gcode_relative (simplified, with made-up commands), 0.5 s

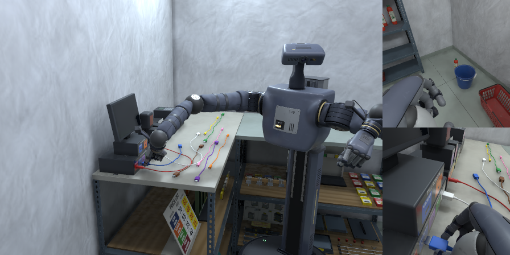R 616 -407 38, 19 -45 -87, -89 -46 4, 7, tips 16 30 125, 16 60 125, 7 45 65, -10 42 58, -22 41 53. L 400 360 193, 17 -47 -86, -94 -34 0, 15, tips 17 -26 106, 17 -68 108, 7 -44 74, -10 -40 66, -21 -39 60. Base. Camera 1486 763 636, -67 -68 -29, -71 70 0

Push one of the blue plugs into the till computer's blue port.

T1 G91 G1 X5.0 Y-8.8 Z0.8 A0.4 B-0.3 C-0.5 S0.0
